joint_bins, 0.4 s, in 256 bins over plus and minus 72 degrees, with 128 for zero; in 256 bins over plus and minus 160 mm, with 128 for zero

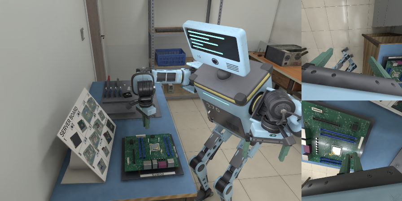R joints 129 27 -81 90 -84 102 65, 543 -119 132, -1 0 -100, -2 -100 0, 11. L joints 152 75 -87 118 113 -114 93, 381 379 225, -1 1 -100, 71 -71 -1, 110. Torso joints 326. Base. Camera 1019 610 751, -50 -72 -48, -82 57 -1

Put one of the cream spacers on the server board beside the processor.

127 101 125 97 123 124 120 0 128 128 128 128 128 128 128 255 128 128 128 128
